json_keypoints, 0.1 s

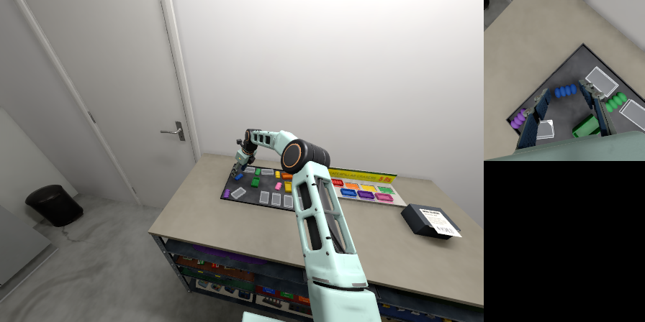R 708 301 55, 18 30 -94, 85 -52 0, 68. Base. Camera 5 151 665, 79 15 -60, 18 -98 0
{"arm": {"points": [686.1, 265.3, 167.8, 670.1, 323.8, 55.3, 745.1, 277.7, 55.2]}, "base": [0.0, 0.0, 0.000]}

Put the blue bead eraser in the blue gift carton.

{"arm": {"points": [685.0, 267.5, 152.3, 670.4, 325.5, 39.3, 744.7, 278.0, 39.7]}, "base": [0.0, 0.1, 0.000]}
